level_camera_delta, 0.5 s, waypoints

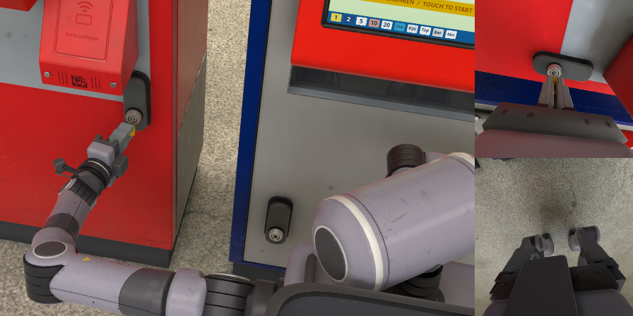R 335 1104 875, 0 100 0, 99 0 -17, 94. L -170 1141 1184, 35 2 94, -1 -100 2, 9. Camera 1750, 4 71 70, 100 -6 0

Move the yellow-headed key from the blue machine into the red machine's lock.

L502499513500500500491
